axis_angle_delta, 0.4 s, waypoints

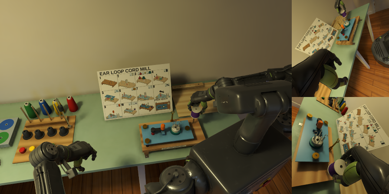R 387 -161 914, 0 1 -100, 78 63 1, 27, tips 15 18 125, 15 74 125, 6 45 63, -10 43 56, -22 41 51. L 331 432 996, -1 -1 -100, -40 92 0, 25, tips 15 -19 125, 15 -74 125, 7 -44 74, -10 -40 66, -21 -39 60. Base. Camera -144 405 1770, 63 -32 -71, -48 -88 -3

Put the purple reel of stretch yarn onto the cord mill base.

right position: 0.0 0.1 -1.0; gripper: 1.2; thumb: 0.1 1.8 -0.3; index: 0.2 -1.7 -0.3; middle: 0.0 0.0 0.1; ring: 0.0 -0.1 0.0; little: 0.1 -0.1 0.0
left position: 0.0 0.0 0.0; gripper: 2.5; thumb: 0.0 0.0 0.0; middle: 0.0 0.0 0.0; ring: 0.0 0.0 -0.1; little: -0.1 0.0 0.0
base: 0.0 0.0 0.0
